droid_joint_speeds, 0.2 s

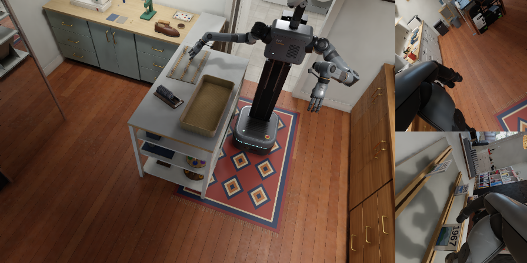R joints -46 10 66 100 78 -47 -88, 3 -733 61, 1 -58 -82, 99 -13 10, 35, tips 16 10 123, 27 81 124, 6 43 74, -13 40 66. L joints 45 60 -23 124 54 -96 52, 570 207 380, 0 0 -100, -100 0 0, 96, tips 17 13 122, 29 -106 123, 6 -107 125, -18 -107 121. Torso joints 734. Base. Camera 1910 -187 1583, -59 -13 -79, -29 96 6

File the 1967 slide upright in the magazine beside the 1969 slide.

[0.00, 0.00, 0.00, 0.00, 0.00, 0.00, 0.00, 0.70, -0.001, 0.023, 0.000, -0.005, -0.025, 0.000, 0.000, 0.000, 0.000, 0.000, 0.000, 0.000, 0.00, 0.00, 0.00, 0.00, 0.00, 0.00, 0.00, 0.00, 0.000, 0.000, 0.000, 0.000, 0.000, 0.000, 0.000, 0.000, 0.000, 0.000, 0.000, 0.000, 0.000, 0.000, 0.000, 0.00]
